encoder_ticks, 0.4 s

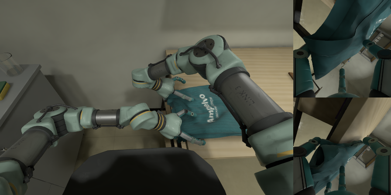R joints 91 -1 -134 70 -141 125 -68, 549 -201 13, 7 -83 -56, 5 -56 83, 116, tips 0 -66 146, 57 33 147, -57 33 147. L joints 57 15 -88 112 -140 43 56, 349 -195 17, 0 -85 -53, 87 -27 42, 115, tips 0 66 147, 57 -33 147, -57 -33 146. Torso joints 307. Base. Head -3 50. Camera 103 -4 537, 64 -3 -77, -5 -100 0
3087,2040,529,2850,444,3474,1277,116,0,-66,146,57,33,147,-57,33,147,2698,2222,1043,3321,456,2541,2688,115,0,66,147,57,-33,147,-57,-33,146,307,0,0,2048,2014,2617

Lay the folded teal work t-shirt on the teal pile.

3102,2046,531,2873,447,3482,1280,116,0,-66,146,57,33,147,-57,33,147,2708,2225,1045,3334,456,2548,2697,116,0,66,147,57,-33,147,-57,-33,146,306,0,0,2048,2016,2617
